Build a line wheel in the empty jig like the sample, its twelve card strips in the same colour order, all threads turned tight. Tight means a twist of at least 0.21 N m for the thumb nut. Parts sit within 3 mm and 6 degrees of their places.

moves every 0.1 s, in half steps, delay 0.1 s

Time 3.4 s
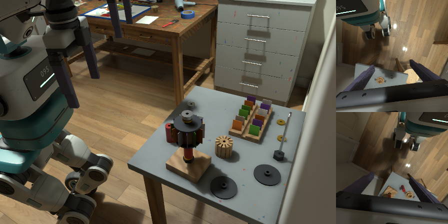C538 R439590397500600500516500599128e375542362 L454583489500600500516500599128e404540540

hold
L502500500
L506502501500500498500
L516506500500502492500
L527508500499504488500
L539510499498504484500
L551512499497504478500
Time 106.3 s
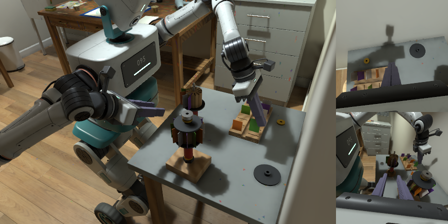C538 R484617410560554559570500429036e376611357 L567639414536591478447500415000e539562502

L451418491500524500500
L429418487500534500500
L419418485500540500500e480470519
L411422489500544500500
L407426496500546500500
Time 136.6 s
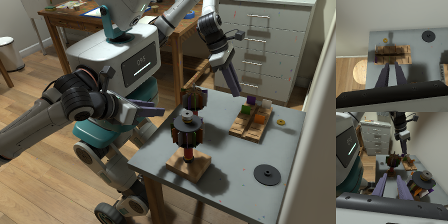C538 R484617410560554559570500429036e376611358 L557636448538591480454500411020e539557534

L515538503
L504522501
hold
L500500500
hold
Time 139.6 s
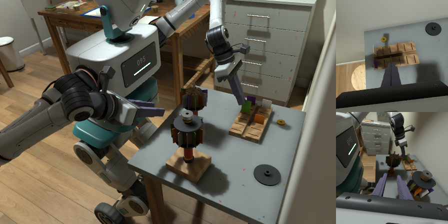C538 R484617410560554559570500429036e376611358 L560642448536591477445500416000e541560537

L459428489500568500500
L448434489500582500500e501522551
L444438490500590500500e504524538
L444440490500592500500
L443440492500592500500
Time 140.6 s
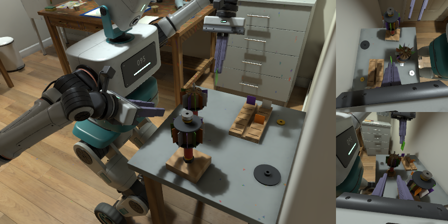C538 R484618410560554559570500429036e376611358 L531608445478591464415500552000e546568540

L457502501500572500500e513512450
L474520502500546500500e511514469
L490528500500520500500
L498520500
L500508500
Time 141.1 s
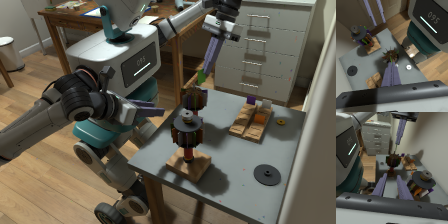C538 R484617410560554559570500429036e376611358 L524610445464591478447500585000e548571533

hold
hold
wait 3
L502508500
L502518500
L502522500
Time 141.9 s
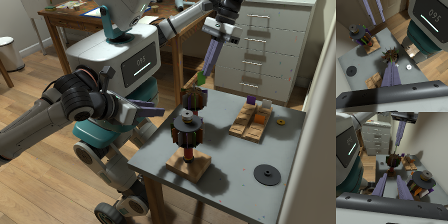C538 R484617410560554559570500429036e376611358 L524612445465591477446500584000e549572533

L500522500
L500530500
L500540500
L500544500
L500542500
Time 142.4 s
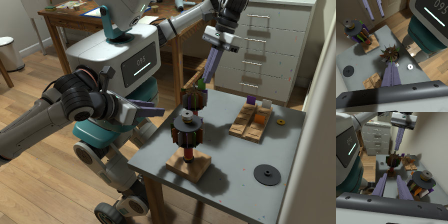C538 R484617410560554559570500429036e376611358 L524621445464591477446500584000e551576534

L498532498
L495520497
L497510497
hold
L500500500
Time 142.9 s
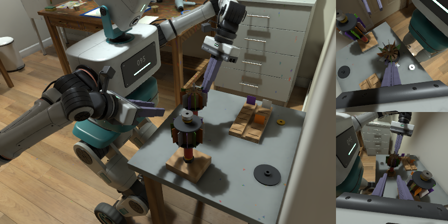C538 R484617410560554559570500429036e376611358 L523627445464591477446500584000e551578534

hold
L500500500500500500510
L500500500500500500509
hold
hold
hold
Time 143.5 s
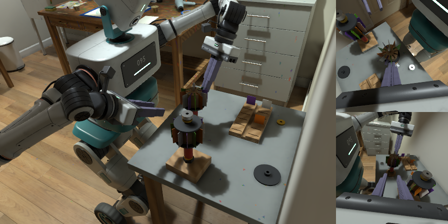C538 R484617410560554559570500429036e376611358 L523627445464591477446500584004e551578534

hold
hold
hold
L500482500e494486499
L502464500500498500512
L507454496500488500500
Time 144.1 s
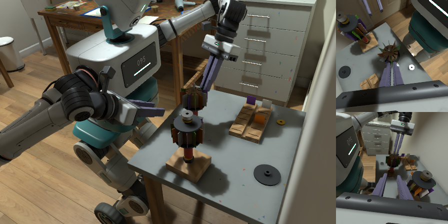C538 R484618410560554559570500429036e376611357 L523623445464591477446500584008e550576534

L519456494500474500500
L540476485500448500500
L559502479500424500500
L569514478500412500500e485480532
L571516480500410500500e481472525
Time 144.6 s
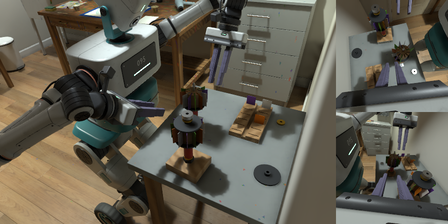C538 R484617410560554559570500429036e376611357 L535619440481591462410500544020e547571540

L572522482500410500500e482472512
L572528482500410500500
L570534484500412498500
L569540487500412498500
L569544489500410500500e485464450
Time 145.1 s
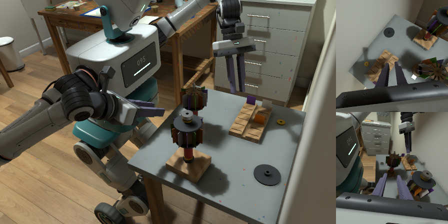C538 R484617410560554559570500429036e376611358 L555627436516591461407500462020e543564537

L567548489500412500500e483466434
L558548493500424498500e487478433
L544548494500440498500e493490440
L526544498498462500500
L512538499500482500500
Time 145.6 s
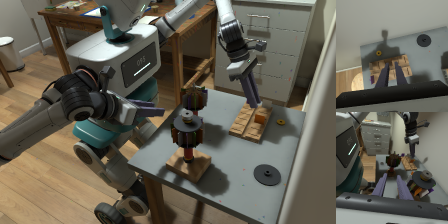C538 R484617410560554559570500429036e376611357 L568640434535591477447500415020e541559521

L504522501
hold
hold
hold
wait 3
L498512498
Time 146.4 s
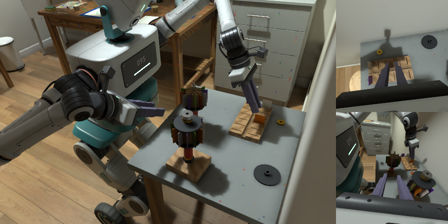C538 R484617410560554559570500429036e376611358 L569643434536591479449500414020e541560520

L498522498498500500500
L498530500
L500530502
L500530500
L500526500
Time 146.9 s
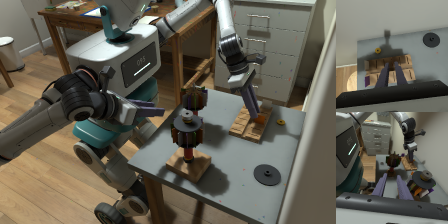C538 R484617410560554559570500429036e376611358 L569650434536591478449500414020e543562519

L498516500
hold
L500500500
L502498500500500500480
hold
L500500500
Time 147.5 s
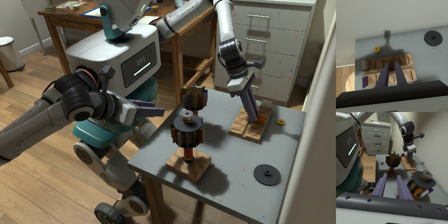C538 R484617410560554559570500429036e376611358 L569652434536591478449499414020e543563518

hold
hold
hold
hold
hold
L500482500
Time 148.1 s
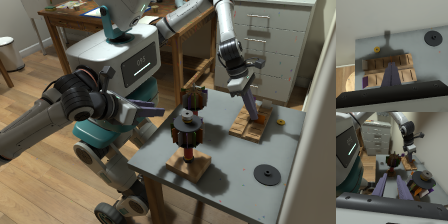C538 R484617410560554559570500429036e376611358 L569652434536591478449499414000e543563518

L500460500
L496436501500504500500
L486422503500512500500e482474529
L461416511500536500500e485478553
L435420519500558500500
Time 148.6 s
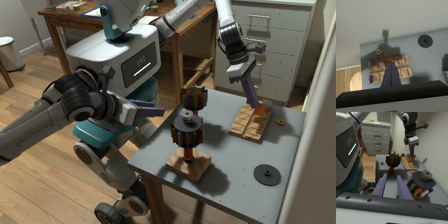C538 R484618409560554559570500429036e376611358 L564635435533591473438500422000e540558526

L415422525500574500500
L405422525500586500500
L400420529502590500500
L398424531502590500500
L398436531500588502500e504518528
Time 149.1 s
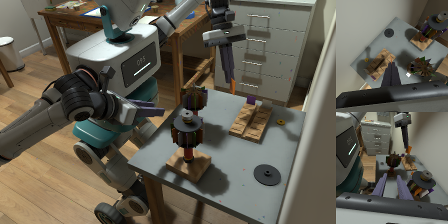C538 R484617410560554559570500429036e376611358 L539613442506590458401501488000e541562545

L401452533500586502500e505516513
L416476529500574502500e509516502
L435500523502556502500
L462520515502534502500
L485530505500514502500
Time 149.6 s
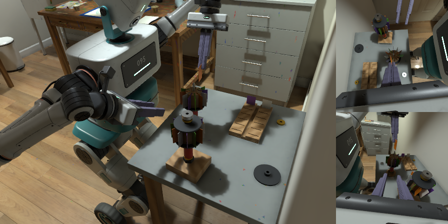C538 R484617410560554559570500429036e376611357 L520608449481591462411501545000e543566547

L496520501
L500508500
hold
hold
L500500500
hold
